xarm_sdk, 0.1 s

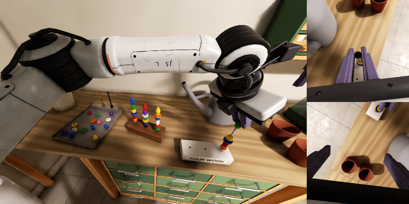R 392 -387 327, 0 0 -100, 94 34 0, 128. L 414 -242 209, 27 -55 -79, -90 -43 -1, 16. Base. Head 6 35. Camera 158 9 442, 81 9 -57, 10 -99 0
right.set_servo_cartesian([392.3, -386.9, 327.3, -180.0, 0.1, 109.8])
right.set_gripper_position(850)
left.set_servo_cartesian([414.0, -242.2, 208.7, -179.6, -38.0, -64.7])
left.set_gripper_position(109)
base.move(0.0, 0.0, 0.0)
head.move(6.0, 35.0)

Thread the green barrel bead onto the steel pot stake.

right.set_servo_cartesian([392.2, -386.9, 327.3, -180.0, 0.1, 109.8])
left.set_servo_cartesian([413.9, -241.2, 200.7, -179.6, -38.0, -64.6])
left.set_gripper_position(0)
base.move(-0.1, 0.0, 0.0)
